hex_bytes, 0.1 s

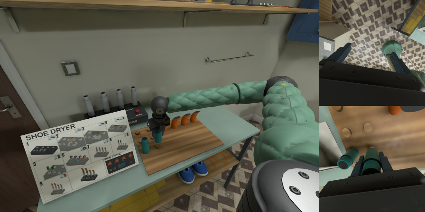R -6 553 560, -4 99 9, 90 0 44, 40. L -836 124 -108, 0 100 0, 81 0 58, 110. Base. Head -35 33. Camera 662, 0 54 84, 100 0 0

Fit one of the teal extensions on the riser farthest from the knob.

8437EE69B800800800BB97FA7FF7FD800800800000800800800800800
